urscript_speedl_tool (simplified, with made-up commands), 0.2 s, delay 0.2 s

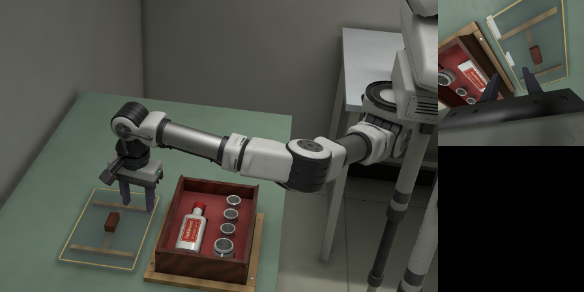R -143 877 1017, 3 100 4, -94 1 34, 48. Base. Camera 993, 3 57 82, 100 -5 0

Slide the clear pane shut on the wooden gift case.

speedl(in_tool([-0.016, 0.109, 0.111, 0.02, 0.07, -0.30]), a=5)
rq_move(144)
set_base([0.000, 0.000, 0.00])
